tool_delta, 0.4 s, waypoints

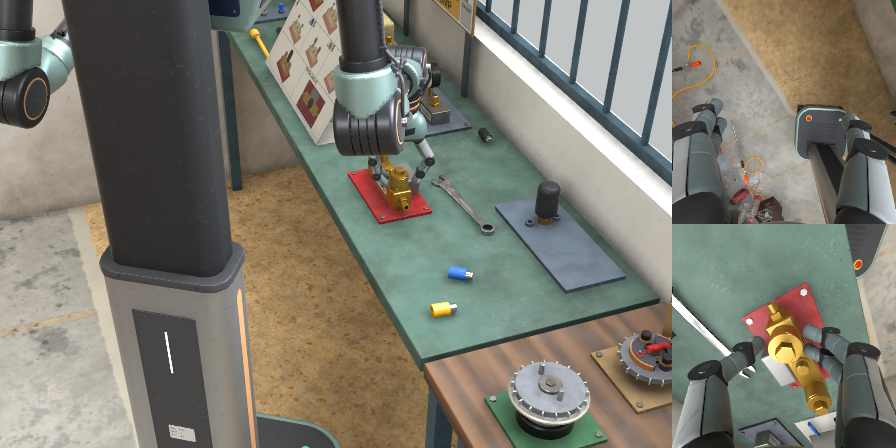R 110 971 1478, -1 100 0, -99 -1 10, 42, tips 0 -31 145, 12 29 146, -12 29 146. L -419 848 1616, -2 97 26, 96 8 -25, 126, tips 0 75 145, 12 -74 147, -12 -74 147. Base. Camera 1043, -1 59 81, 100 1 0

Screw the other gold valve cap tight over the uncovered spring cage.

R500500500500501398490t500506500i500495500m500495500 L500500500 B500500500
